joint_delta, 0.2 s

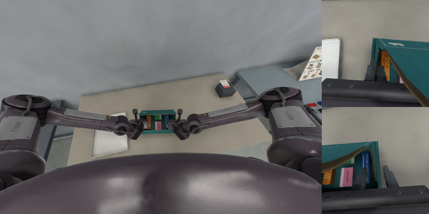R joints 69 39 -123 114 -16 -65 130, 421 -111 121, 62 1 -78, 1 -100 0, 37. L joints 70 38 -125 112 -15 -64 129, 438 115 118, 64 -1 -77, -2 -100 -1, 2. Torso joints 935. Base. Camera 126 -3 790, 52 -3 -85, -5 -100 0

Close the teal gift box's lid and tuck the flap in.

R488594569558378591523507 L502497493498509498499498 B500500500
